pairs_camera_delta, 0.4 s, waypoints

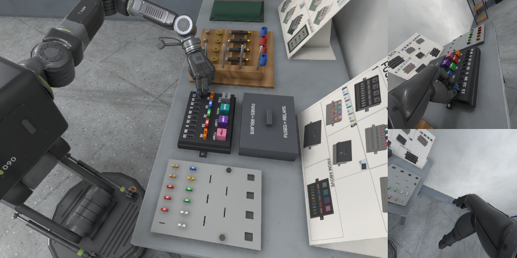R -263 184 299, 6 59 81, 90 32 -30, 96, tips 15 -12 123, 21 106 124, 4 106 125, -13 107 122, -28 104 102. L 23 -132 861, 12 75 65, -39 -57 72, 0, tips 14 -43 123, 24 -55 126, 6 -51 124, -10 -43 56, -22 -42 50. Base. Camera 655, -6 -59 -81

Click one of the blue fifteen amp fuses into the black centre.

R: position x=+0 y=+0 z=+0 rotation rx=+0.1 ry=+0.0 rz=+0.0 | L: position x=+0 y=+0 z=+3 rotation rx=+0.0 ry=+0.0 rz=+0.0 grip=+1 thumb thumb_x=+2 thumb_y=-12 thumb_z=-5 index index_x=-2 index_y=+8 index_z=-3 middle middle_x=+0 middle_y=+5 middle_z=-2 ring ring_x=+0 ring_y=+0 ring_z=+0 little little_x=+0 little_y=+0 little_z=+0 | base forward=+0 left=+0 turn_left=+0.0
